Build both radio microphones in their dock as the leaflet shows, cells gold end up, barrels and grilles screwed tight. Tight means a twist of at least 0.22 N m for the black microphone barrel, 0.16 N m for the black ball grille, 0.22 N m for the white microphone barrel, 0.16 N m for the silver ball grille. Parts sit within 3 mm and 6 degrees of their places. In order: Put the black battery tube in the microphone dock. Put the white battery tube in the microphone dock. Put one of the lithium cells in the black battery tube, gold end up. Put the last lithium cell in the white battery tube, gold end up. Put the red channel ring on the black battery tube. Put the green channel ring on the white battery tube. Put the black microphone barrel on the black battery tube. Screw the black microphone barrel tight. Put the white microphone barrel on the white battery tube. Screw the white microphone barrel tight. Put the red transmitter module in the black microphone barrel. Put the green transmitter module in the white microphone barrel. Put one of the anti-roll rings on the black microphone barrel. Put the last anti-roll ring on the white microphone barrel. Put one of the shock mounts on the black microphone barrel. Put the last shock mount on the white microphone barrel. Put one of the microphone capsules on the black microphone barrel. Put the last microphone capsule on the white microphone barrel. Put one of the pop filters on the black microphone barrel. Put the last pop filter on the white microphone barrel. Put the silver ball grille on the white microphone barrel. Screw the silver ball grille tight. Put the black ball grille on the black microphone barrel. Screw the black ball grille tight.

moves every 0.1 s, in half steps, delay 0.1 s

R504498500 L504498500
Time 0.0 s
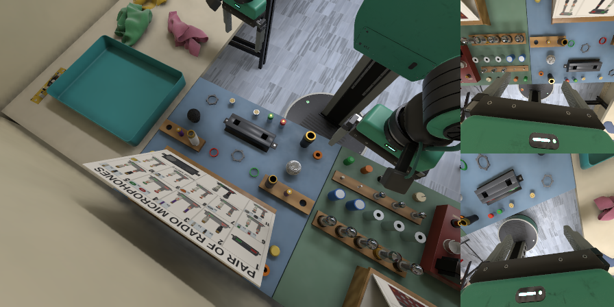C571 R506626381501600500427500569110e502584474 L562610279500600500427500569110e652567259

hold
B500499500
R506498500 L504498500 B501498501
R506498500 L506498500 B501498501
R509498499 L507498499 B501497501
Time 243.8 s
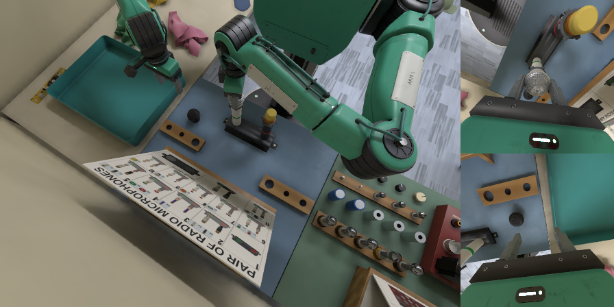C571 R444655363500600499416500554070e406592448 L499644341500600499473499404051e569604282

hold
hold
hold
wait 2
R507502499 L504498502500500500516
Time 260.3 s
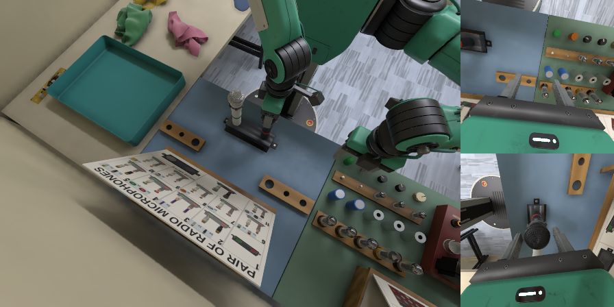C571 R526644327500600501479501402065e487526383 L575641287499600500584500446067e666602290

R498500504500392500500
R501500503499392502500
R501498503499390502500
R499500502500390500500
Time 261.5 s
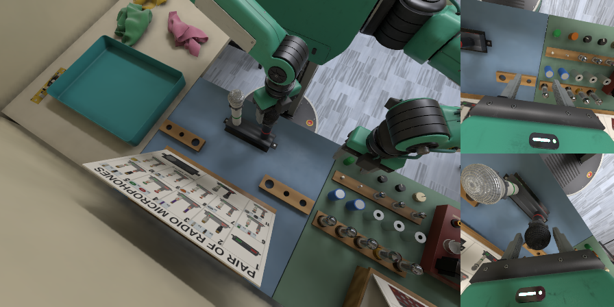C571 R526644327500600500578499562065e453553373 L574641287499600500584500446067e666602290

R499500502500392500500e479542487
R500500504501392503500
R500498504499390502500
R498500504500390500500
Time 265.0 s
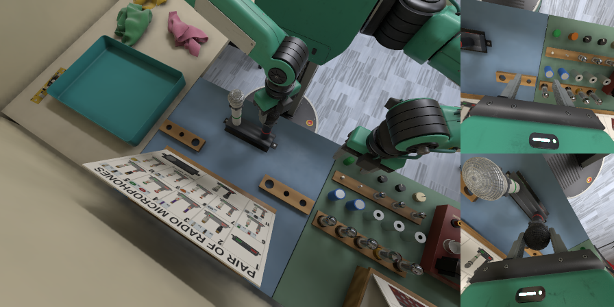C571 R526645327501600501594499534050e456549374 L574641287500600500584500446067e666602290

R497494503497608501500e542452513
R498496504499608502500
R500496504500608500500
R499496502500608500500
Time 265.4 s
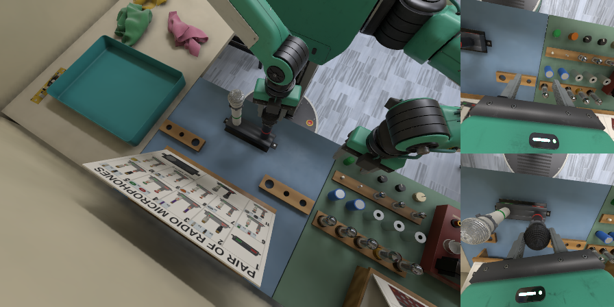C571 R526645327501600501589500455050e465539377 L574641287500600500584500446067e666602290

R499494502498608499500e558456516
R499494502498608499500
R501494503498608499500
R501494503498608499500
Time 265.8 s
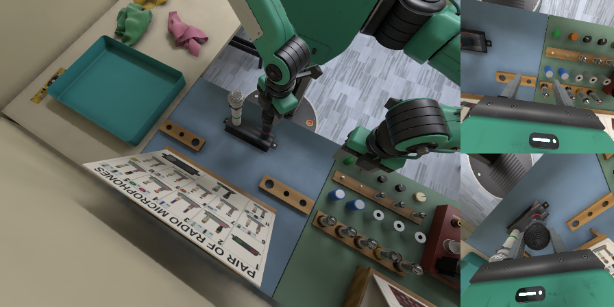C571 R526645327500600501529501404050e478530381 L574641287500600500584500446067e666602290

R499496502498608499500
R499496502498608499500
R499496502498604499500
R499494502498586499500
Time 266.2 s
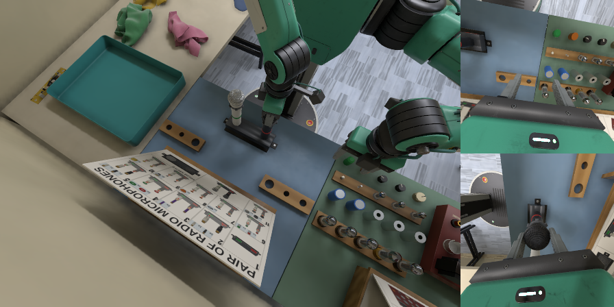C571 R526645327501600501451501413050e492524384 L574641287500600500584500446067e666602290

R499494502498562499515
R498496504499532502500
R498498504499510502500
hold
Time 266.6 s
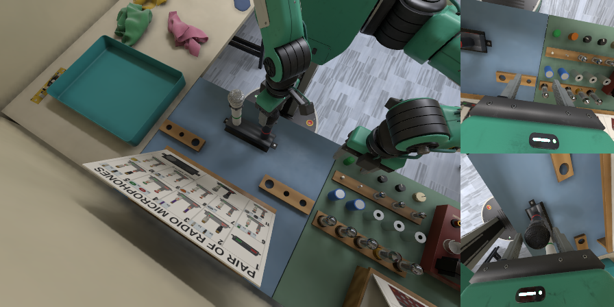C571 R526644327500600500428500431065e499522386 L574641287499600500584500446067e666602290

hold
hold
R498498504500492500500
R498500504500454500500
R498500504500414500500
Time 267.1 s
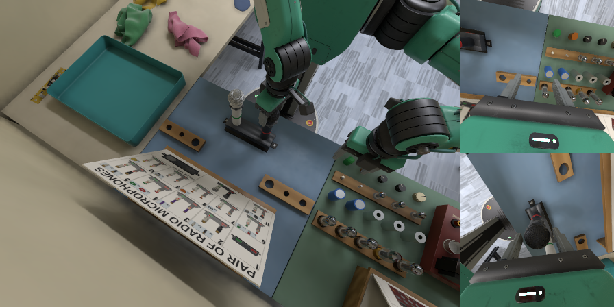C571 R526644327500600500433500426065e496522385 L575641287499600500584500446067e666602290

R498500504502394501500
R499500502501390503500
R499498502499392502500
R501498503500392500500
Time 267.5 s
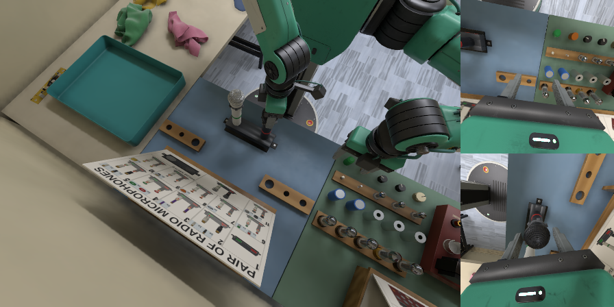C571 R526644327500600501504501400065e481528382 L574641287500600500584500446067e666602290

R500500504500392500500
R498500504500390500500
R498500504502390501500
R499500502501392503500
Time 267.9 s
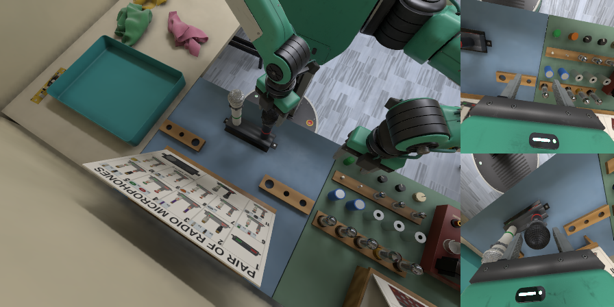C571 R526644327500600500576500435065e467537378 L574641287499600500584500446067e666602290

R499500502499392502500
R501498503500392500500
R500498504500392500500
R498500504500390500500
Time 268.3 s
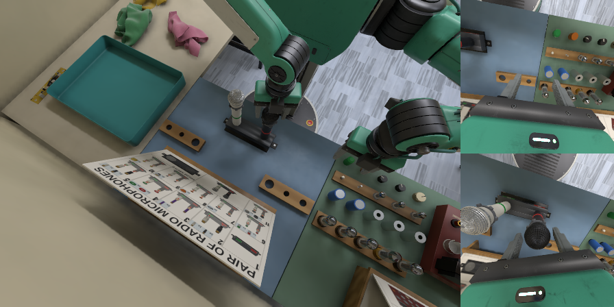C571 R526644327500600500599500511065e457548374 L574641287499600500584500446067e666602290

R498500504502390501500e469546485
R499500502502392501500
R501498503500392500500
R500500504500390500500e479542489
